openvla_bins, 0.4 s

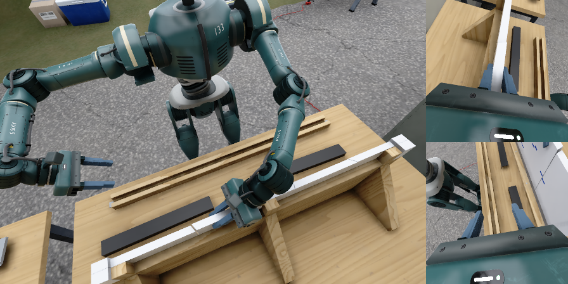R -304 92 571, 74 13 66, 36 75 -56, 63. L 8 211 535, -64 63 43, -35 -75 56, 19. Base. Camera 803, -8 -57 -82

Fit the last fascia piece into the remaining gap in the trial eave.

128 128 128 128 128 128 145 128 131 133 128 128 128 0 128 128 128
